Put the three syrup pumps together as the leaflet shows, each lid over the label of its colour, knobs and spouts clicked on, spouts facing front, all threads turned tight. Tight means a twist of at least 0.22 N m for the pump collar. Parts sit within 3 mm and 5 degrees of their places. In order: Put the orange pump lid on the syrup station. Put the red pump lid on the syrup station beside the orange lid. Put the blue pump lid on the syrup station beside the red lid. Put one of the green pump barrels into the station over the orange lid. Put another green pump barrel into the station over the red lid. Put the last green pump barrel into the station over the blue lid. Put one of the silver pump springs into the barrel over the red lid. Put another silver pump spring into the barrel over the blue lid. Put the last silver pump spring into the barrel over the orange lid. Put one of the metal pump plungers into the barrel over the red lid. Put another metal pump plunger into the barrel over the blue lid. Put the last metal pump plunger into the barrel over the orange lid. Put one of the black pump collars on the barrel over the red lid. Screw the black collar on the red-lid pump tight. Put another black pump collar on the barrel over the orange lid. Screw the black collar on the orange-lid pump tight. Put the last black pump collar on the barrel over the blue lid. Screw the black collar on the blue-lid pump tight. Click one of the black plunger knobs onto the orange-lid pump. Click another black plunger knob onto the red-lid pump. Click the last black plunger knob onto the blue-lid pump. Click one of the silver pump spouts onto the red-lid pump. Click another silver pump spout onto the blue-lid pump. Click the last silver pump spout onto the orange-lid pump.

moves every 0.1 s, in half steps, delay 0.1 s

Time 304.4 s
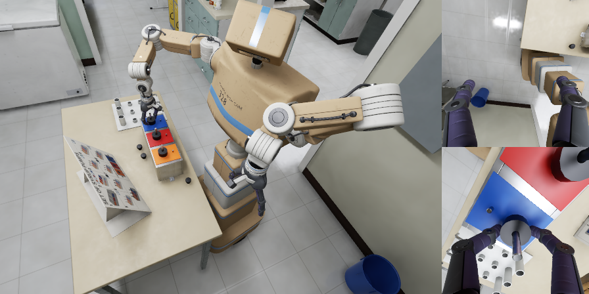C551 R429730474500600500447500415038t500473645i500527646e436639522 L538659333500600500443500582126t500574646i500426647e594572342

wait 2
R502496500t500516495i500476492
Rt500499500i500499500
Rt500498500i500502500
Rt500496500i500504500
Rt500492500i500508500
Rt500492500i500508500
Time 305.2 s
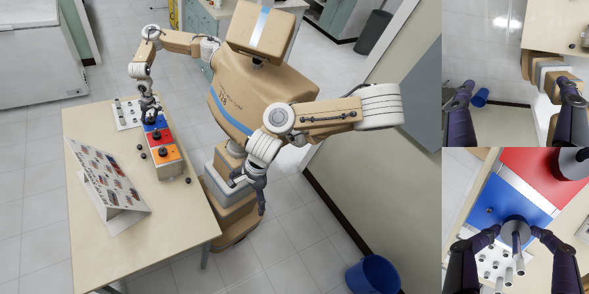C551 R429730474500600500446500416043t500470646i500530647e436639522 L538659333500600500443500582126t500574646i500426647e594572342

Rt500495500i500505500
hold
R504494500
R506482500e498486498
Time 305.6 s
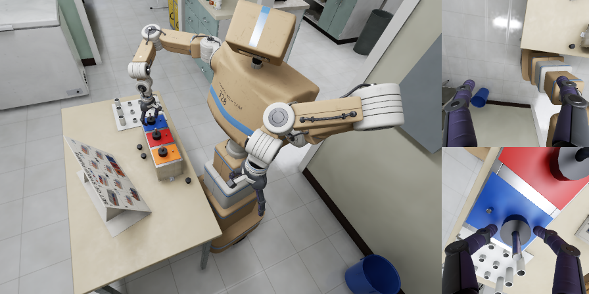C551 R429730474500600500446500416057t500463646i500536647e436639522 L538659333500600500443500582126t500574646i500426647e594572342

R510468497500498500500e496470496
R529454488e495460490
R551446477500496500500t500505500i500495500e493454480
R572446464500494500500e488446461
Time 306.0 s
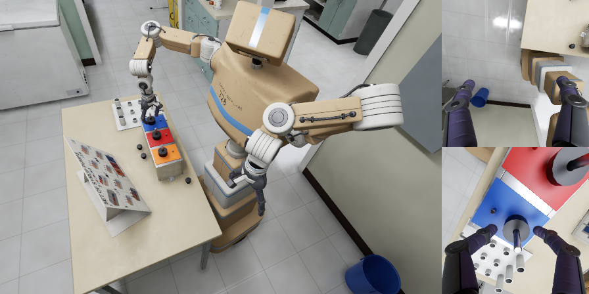C551 R432724473500600500447500415057t500463646i500536647e436634522 L538659333500600500443500582126t500574646i500426647e594573342

R583458455500494500500i500495500e485444437
R587470445502494500500t500502500i500496499e483456413
R586482437502494498500t500512498i500482496e486474393
R584502431500492498500t500505500i500492499e490496383
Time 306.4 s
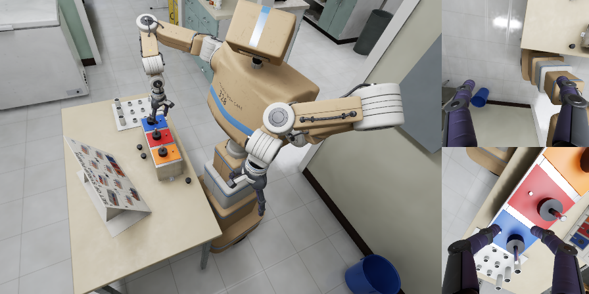C551 R450715463499600500451500413046t500468646i500531646e433622503 L538659333500600500443500582126t500574646i500426647e594572342

R578518428498492498500t500515496i500479494
R572526426498490498500t500495501i500508502
R570528422500490500500
R565528417500492500500
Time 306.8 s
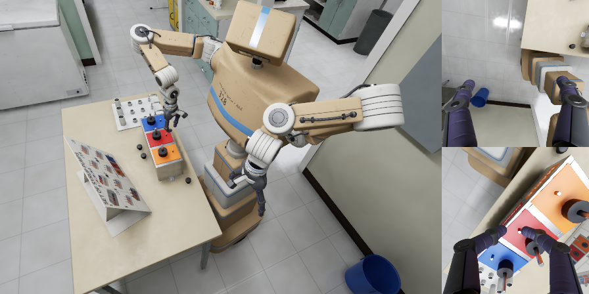C551 R465719448500600500457500410026t500476644i500519644e434626478 L538659333500600500443500582126t500574646i500426647e594572342

R561528415498492500500t500496501
R555528413498492500500e541526404
R549532417498492500500e547524414 Le496500500
R543544418498492500500
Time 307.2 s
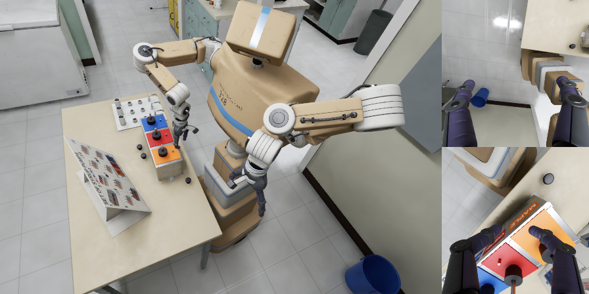C551 R478726429499600501462501408043t500470646i500529646e444632456 L538659332500600500443500582126t500574646i500426647e594573342

R534558424498492500500
R524572431498492500500
R517580439498492500500
R511580449496494500500
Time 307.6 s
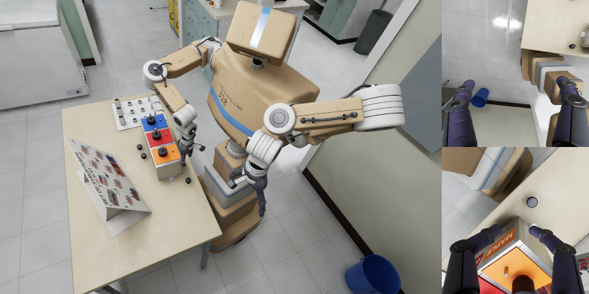C551 R485739413500600501467501406043t500470646i500529646e455643444 L538659332500600500443500582126t500574646i500426647e594572342

R506576456496496500500e541572482
R502556472e530560494
R499536488498498502500e520544499
R498518498
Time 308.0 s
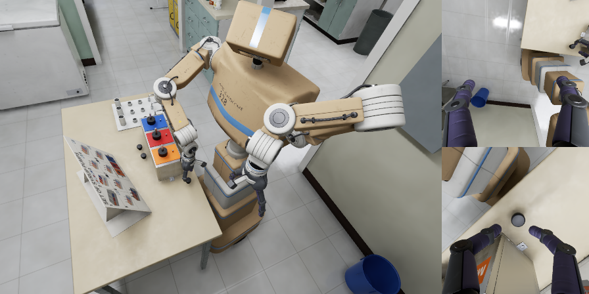C551 R486753405500600501469501405043t500470646i500529646e461653442 L538659332500600500443500582126t500574646i500426647e594572342

hold
hold
hold
hold
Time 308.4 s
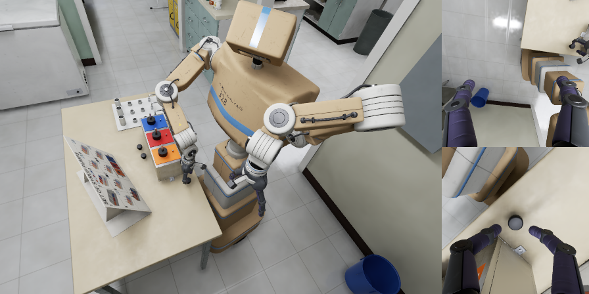C551 R486755404500600500470500405043t500470646i500529646e462656442 L538659332500600500443500582126t500574646i500426647e594572342

hold
R500498504
R498498506
hold
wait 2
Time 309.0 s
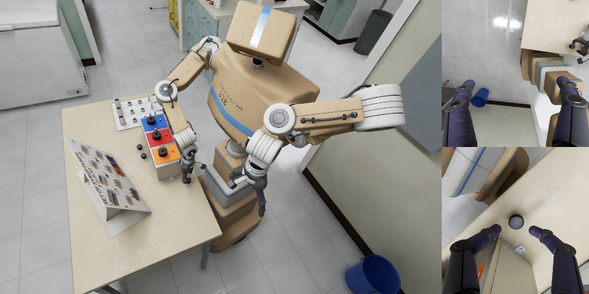C551 R486755405500600500470500405043t500470646i500529646e461656442 L538659332500600500443500582126t500574646i500426647e594572342

R502504500
R502514500
R502524500
R502528502t500505500i500495500
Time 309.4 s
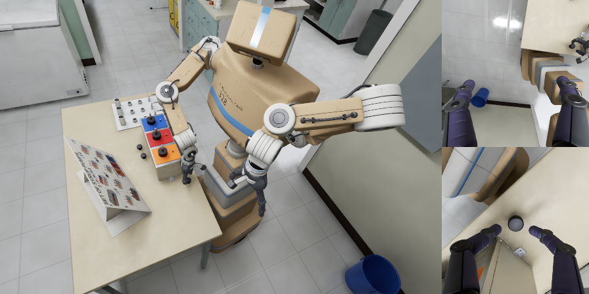C551 R486758404500600500470500405043t500470646i500529646e463658442 L538659332500600500443500582126t500574646i500426647e594572342

R502524502
R500516502500500500500t500505500
R502508502t500505500i500495500
Rt500505500i500496500
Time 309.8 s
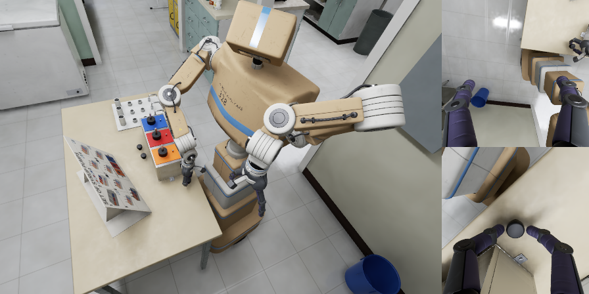C551 R486763404500600500470500405032t500475646i500524646e465661442 L538659332500600500443500582126t500574646i500426647e594572342

Rt500505500i500496500
Rt500505500i500495500
Rt500501500i500499500
Rt500505498i500491497
Rt500511495i500482493
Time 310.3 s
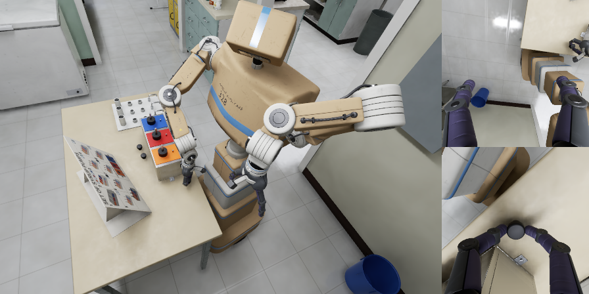C551 R486763404500600500470500405025t500479646i500522647e465661442 L538659332500600500443500582126t500574646i500426647e594572342

Rt500516493i500476490
R500494504
R500480504500498500500
R498460504500496500500i500477491
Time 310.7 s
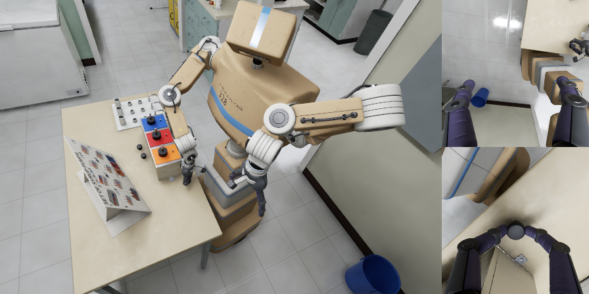C551 R486761404500600500470500404022t500481645i500520646e464660442 L538659332500600500443500582126t500574646i500426647e594572342

R494432506500488500500
R485408509500478500500
R479392513500470500500
R473390517500464500500
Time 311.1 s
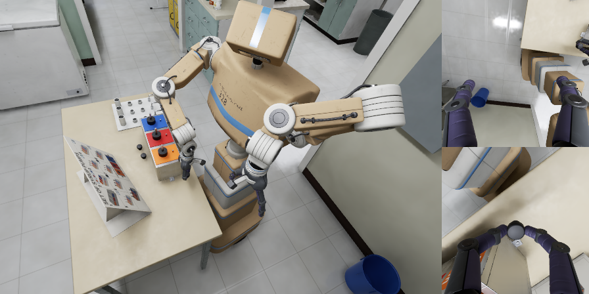C551 R483744405500600499484499401022t500481645i500520646e457649444 L538659332500600500443500582126t500574646i500426647e594572342

R465398520502460500500e463416520
R457408524502460500500e466410526
R446414527502460498500e466416536
R440422531502462498500e465428546
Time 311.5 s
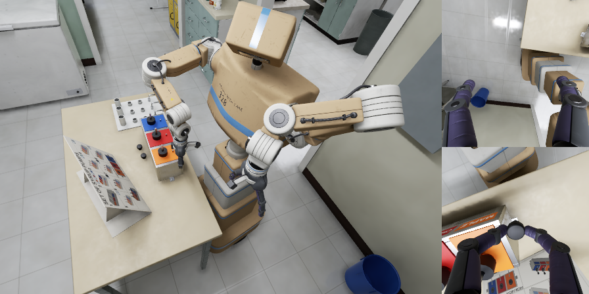C551 R476727409499600499509499400022t500481645i500520646e450635448 L538659332500600500443500582126t500574646i500426647e594573342

R432424534502460500500e467428554
R428426538500462500500e477420557
R424432538500466500500e479430561
R428448536502474500500e483454553
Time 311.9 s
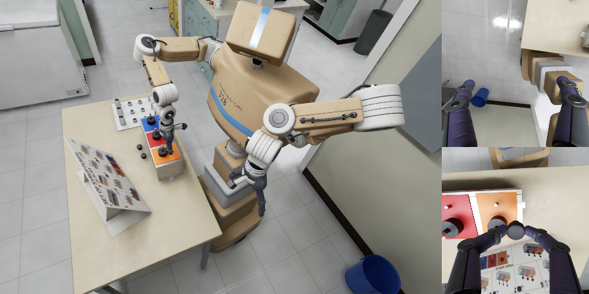C551 R459710416500600499539499408022t500481645i500520646e442616462 L538659332500600500443500582126t500574646i500426647e594572342

R442476531502484500500
R463498520500492500500
R481506511
hold
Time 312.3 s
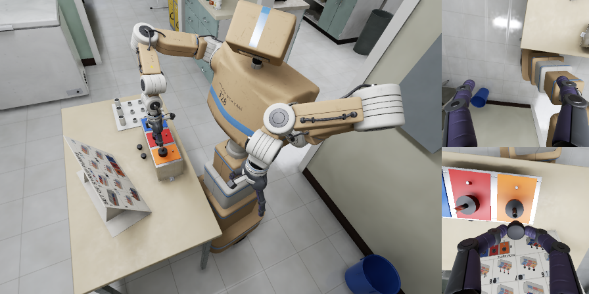C551 R450707421500600499546499411022t500481645i500520646e440614469 L538659333500600500443500582126t500574646i500426647e594572342

hold
hold
hold
hold
R502498502
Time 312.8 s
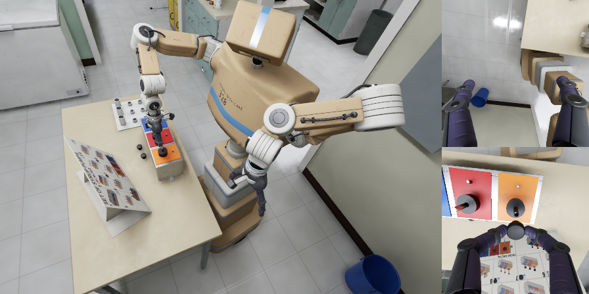C551 R450708420500600500546500411022t500481645i500520646e440614468 L538659332500600500443500582126t500574646i500426647e594572342

hold
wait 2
R510500507
R517504511
R519506511
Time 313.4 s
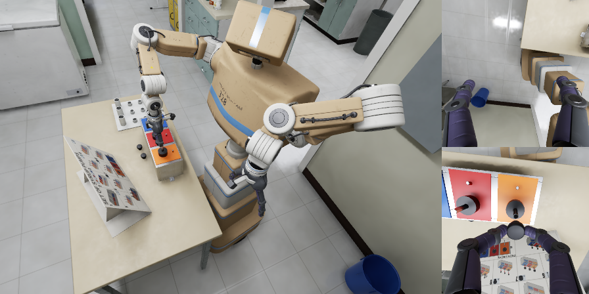C551 R452708421500600500546500411022t500481645i500520646e440614468 L538659332500600500443500582126t500574646i500426647e594572342

R515508511
R510508509
R504508504
R502508502
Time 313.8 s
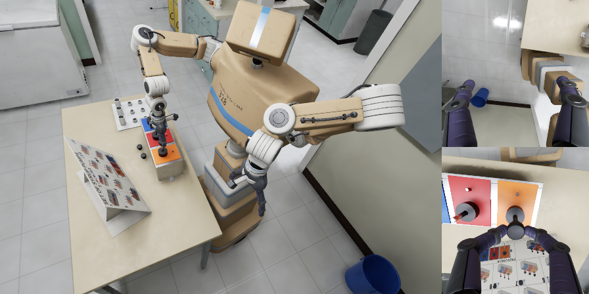C551 R454710422500600500546500411022t500481645i500520646e440615468 L538659332500600500443500582126t500574646i500426647e594572342

R502506502
hold
hold
hold
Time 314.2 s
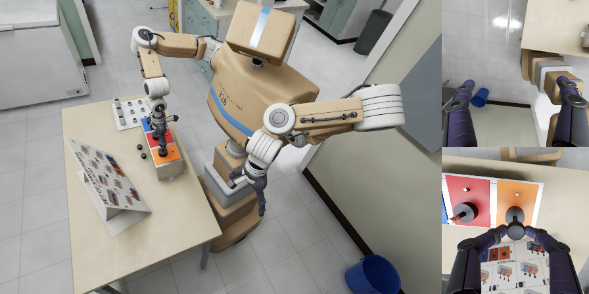C551 R454711422500600500546500411022t500481645i500520646e439616468 L538659332500600500443500582126t500574646i500426647e594572342

R500502504t500526488i500462479
R498506504t500538476i500448460
R498510504t500541473i500445455
R500512502i500445454
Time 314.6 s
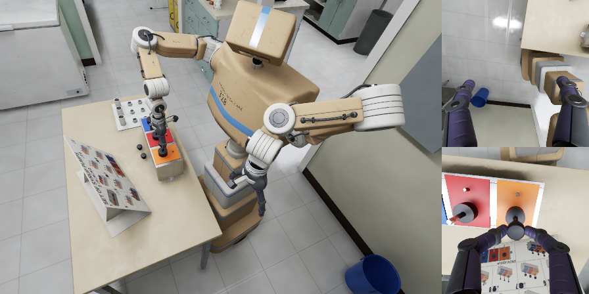C551 R454713422500600500546500411021t500482645i500520646e439618468 L538659332500600500443500582126t500574646i500426647e594572342

R500514502
R500518504
R500522504
R500526506502500500500
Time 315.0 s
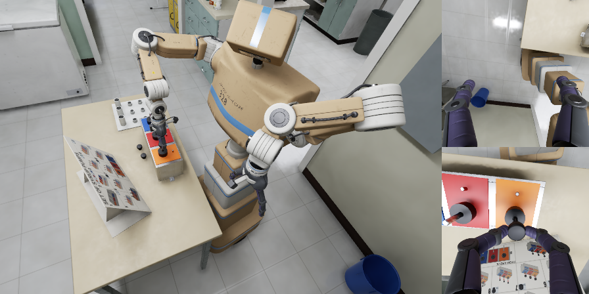C551 R454714422500600499546499411020t500483644i500520645e439618468 L538659333500600500443500582126t500574646i500426647e594572342

R502524506
R502524506
hold
hold
R502508506
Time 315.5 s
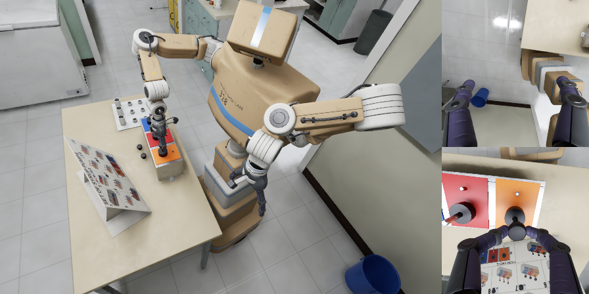C551 R454714422500600499546500411020t500484643i500521645e439619467 L538659333500600500443500582126t500574646i500426647e593572342

R502496506t500530483i500453471
R500494506t500511496i500481494
R502494506t500499500i500501501
Rt500497499i500503500
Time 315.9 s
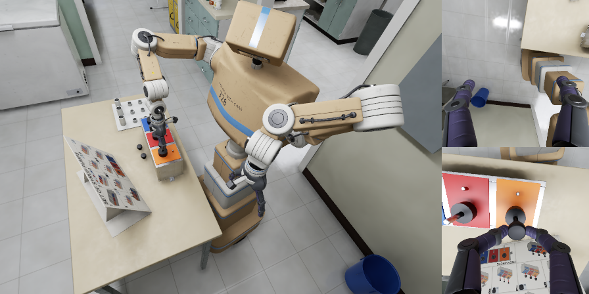C551 R453714422500600500546500411023t500482644i500522646e439618468 L538659332500600500443500582126t500574646i500426647e594572342

Rt500496500i500504500
Rt500493501i500505500
Rt500492502i500505500
hold
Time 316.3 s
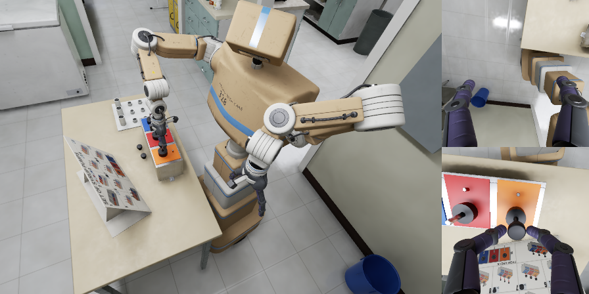C551 R454713423500600500546500411033t500477645i500526646e439618468 L538659333500600500443500582126t500574646i500426647e594572342

Ri500502500
hold
Rt500499500
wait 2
R500484506500496500500
R499468512500488500500e501472512
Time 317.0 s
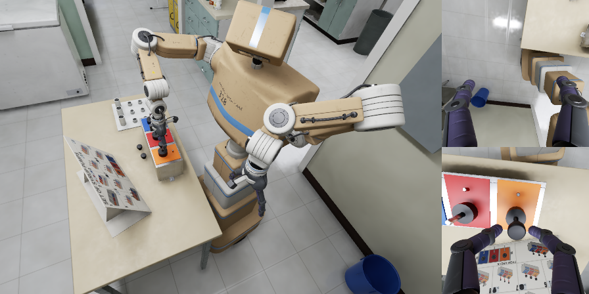C551 R454713423500600500547500412040t500471646i500529646e439618468 L538659332500600500443500582126t500574646i500426647e594572342

R496450532500472500500
R493442558500458500500t500498500i500501500
R483458585500440500500
R474480603500426500500
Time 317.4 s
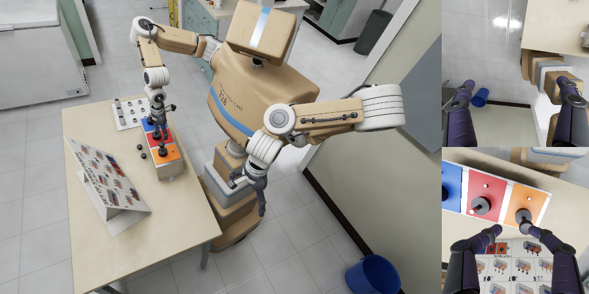C551 R452703430500600500566500425041t500471646i500529646e439610475 L538659332500600500443500582126t500574646i500426647e594572342

R466498606502418500500
R460506602502414500500e495500596
R451508587502414500500e499504586
R444506573502414500500e502508574
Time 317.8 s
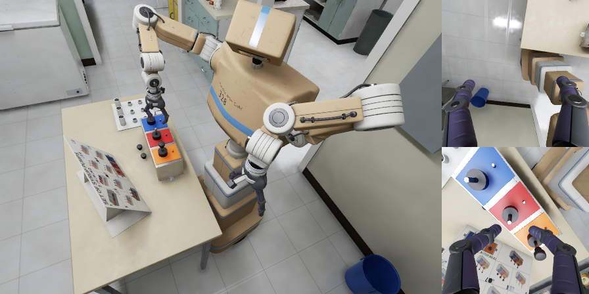C551 R444703452500600500597500475043t500470646i500529646e436609496 L538659333500600500443500582126t500574646i500426647e594572342

R433508554502414500500e501512552
R424514536502412500500
R423528514500412500500e492530502
R432544496500414502500e485544481
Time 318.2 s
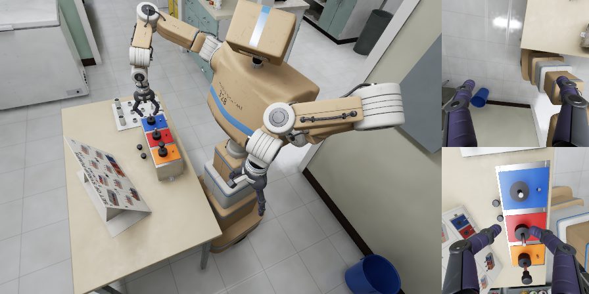C551 R429706462501600500593499536043t500470646i500529646e436611509 L538659333500600500443500582126t500574646i500426647e594572342

R447564487500412502500e482554465
R461576480500412502500e482562461
R467590478498410502500e487560451
R469594476498412504500e491562449
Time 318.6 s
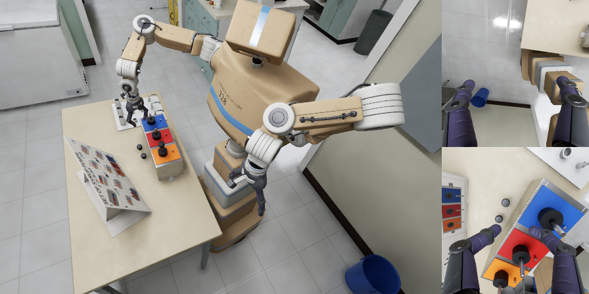C551 R417723458502600501548499588043t500469646i500529646e432624501 L538659333500600500443500582126t500574646i500426647e594572342

R475602479498416504500e493572450
R485606481498420502500e501574452
R495602490498434502500e504574460
R500588494498448502500e508566468
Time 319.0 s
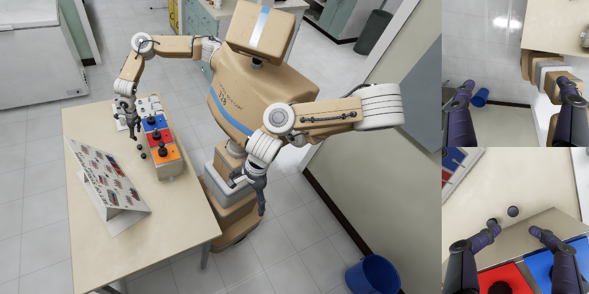C551 R413745455501600501494499600043t500469646i500529646e432639492 L538659333500600500443500582126t500574646i500426647e594572342

R504564496498468502500e507556478
R504540498500484502500e509538488
R504520500e506524496
R502504498498498502500e500510494
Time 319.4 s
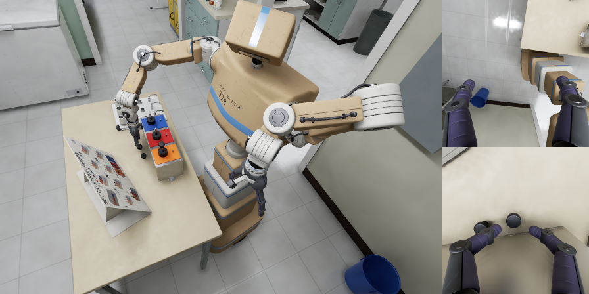C551 R413755455500600501479499598043t500469646i500529646e433646489 L538659333500600500443500582126t500574646i500426647e594572342

hold
R502498500
R504498502500500500500
hold
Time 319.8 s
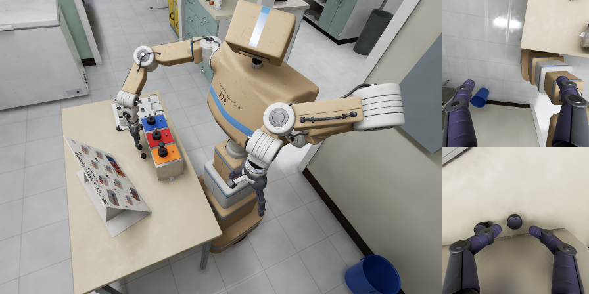C551 R413755455500600500478500598043t500469646i500529646e433647490 L538659333500600500443500582126t500574646i500426647e594572342

hold
R502496500
hold
R502496500
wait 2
R502506500
R500516498
R500524498
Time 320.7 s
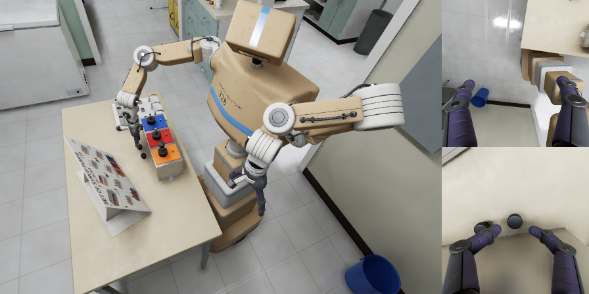C551 R413756454500600500478500598043t500469646i500529646e434649488 L538659333500600500443500582126t500574646i500426647e594572342

R500528498t500504500i500496500
R502524500
R502516500i500496500
R502508502t500504500i500496500
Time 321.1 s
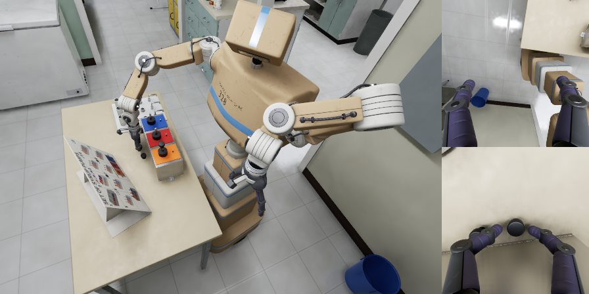C551 R413762454500600500478500598037t500473646i500526646e435653486 L538659333500600500443500582126t500574646i500426647e594572342

Rt500504500i500496500
Ri500496500
Rt500504500i500496500
Rt500504500i500496500
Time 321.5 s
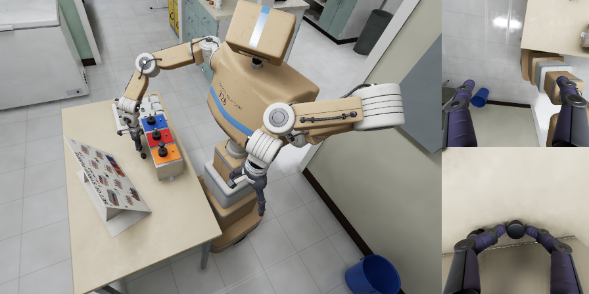C551 R413763454500600500478500598029t500477645i500523646e435653486 L538659333500600500443500582126t500574646i500426647e594572342

Ri500496500
Ri500495499
Rt500508497i500486495
R502494502t500514495i500478491
R502482502t500515494i500477490
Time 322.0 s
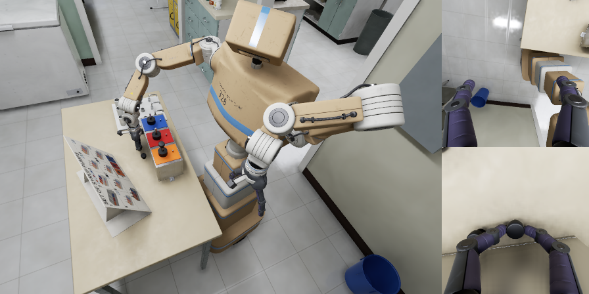C551 R413763454500600500478500598024t500479646i500520646e435653486 L538659333500600500443500582126t500574646i500426647e594572342

R504464500t500516494i500477491
R508436498500504500500
R512412499500508500500
R516398499500510500500
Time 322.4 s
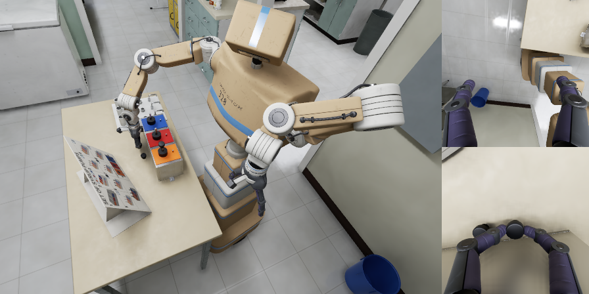C551 R413756454500600500479500598023t500479645i500519646e433648489 L538659333500600500443500582126t500574646i500426647e594572342

R522390497500512498500
R530392498500514498500
R538398496502514498500
R550400493502514498500
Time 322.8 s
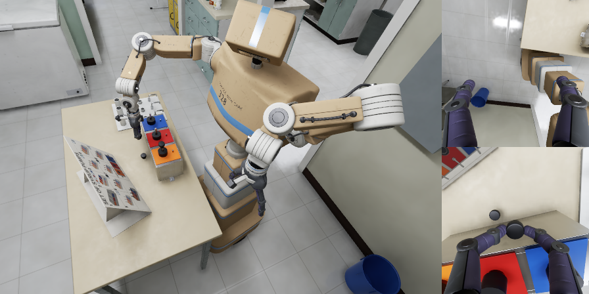C551 R418732453499600499489501599023t500480645i500519646e432632498 L538659333500600500443500582126t500574646i500426647e594572342

R561408491502514498500
R567412490500514498500e506442502
R571416488500514498500e508436492
R577436488502510498500e511438479
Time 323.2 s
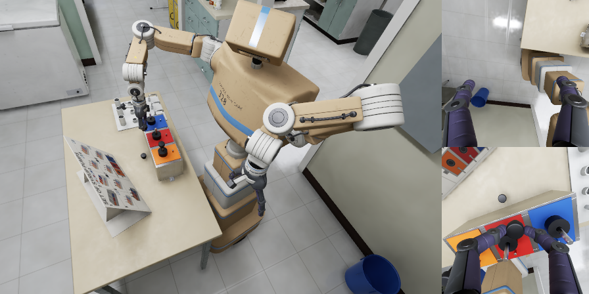C551 R430713451499600499499501600023t500480645i500519646e433620500 L538659333500600500443500582126t500574646i500426647e594572342

R577458488502508498500e510454472
R561484491e505478474
R540502494
R520508499500502498500
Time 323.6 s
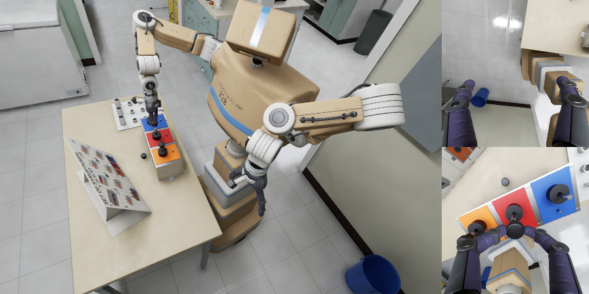C551 R444706449499600500504500600023t500480645i500519646e434614496 L538659333500600500443500582126t500574646i500426647e594572342

R508502500
R502498500500500498500
hold
hold
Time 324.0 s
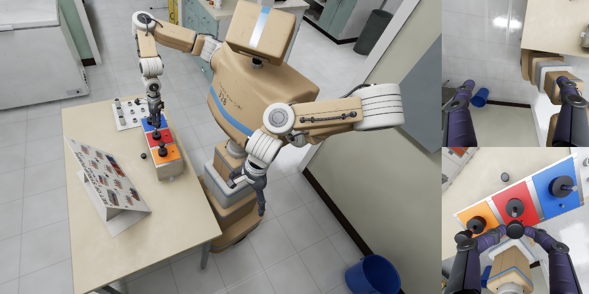C551 R445707448500600500504500600023t500480645i500519646e434615495 L538659333500600500443500582126t500574646i500426647e594572342

R494500502
R488504501
R484508501
R486510501
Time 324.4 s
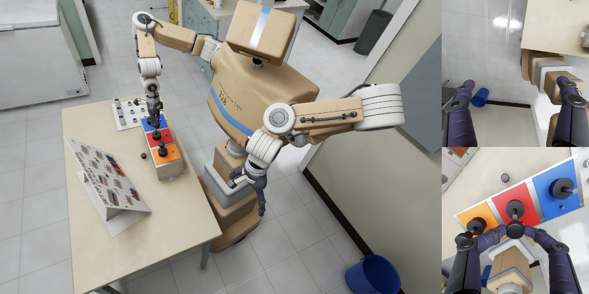C551 R443708448501600500504500600023t500480645i500519646e434615495 L538659333500600500443500582126t500574646i500426647e594572342

R492510502
R500506502
R502506502
R502506502
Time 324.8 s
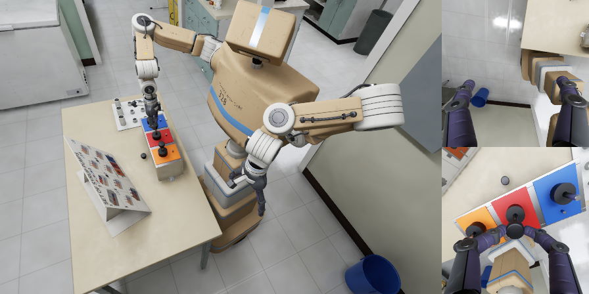C551 R442710448501600500504500600023t500480645i500519646e433617495 L538659333500600500443500582126t500574646i500426647e594572342

hold
hold
R502498500
hold
